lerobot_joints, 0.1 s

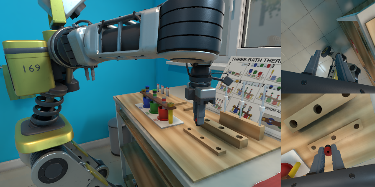R joints 103 81 -114 115 -93 79 -116, 361 -372 83, 1 0 -100, -50 -86 -1, 16. L joints 103 103 -97 129 -88 97 -125, 270 410 153, 0 0 -100, 49 -87 0, 36. Torso joints 367. Base. Camera -92 -671 325, 56 78 -26, 80 -59 -5
{"right_j1.pos": 102.9, "right_j2.pos": 81.1, "right_j3.pos": -114.0, "right_j4.pos": 115.2, "right_j5.pos": -93.1, "right_j6.pos": 78.6, "right_j7.pos": -115.8, "right_grip.pos": 15, "left_j1.pos": 103.0, "left_j2.pos": 103.1, "left_j3.pos": -96.7, "left_j4.pos": 128.6, "left_j5.pos": -88.5, "left_j6.pos": 96.6, "left_j7.pos": -125.1, "left_grip.pos": 33, "t1.pos": 367.3, "forward.pos": 0.0, "left.pos": 0.0, "turn_left.pos": 0.0}

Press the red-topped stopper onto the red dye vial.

{"right_j1.pos": 108.5, "right_j2.pos": 75.7, "right_j3.pos": -115.2, "right_j4.pos": 118.5, "right_j5.pos": -89.5, "right_j6.pos": 81.2, "right_j7.pos": -108.1, "right_grip.pos": 10, "left_j1.pos": 102.9, "left_j2.pos": 103.1, "left_j3.pos": -96.8, "left_j4.pos": 128.6, "left_j5.pos": -88.6, "left_j6.pos": 96.5, "left_j7.pos": -125.1, "left_grip.pos": 33, "t1.pos": 367.9, "forward.pos": 0.0, "left.pos": 0.0, "turn_left.pos": 0.0}
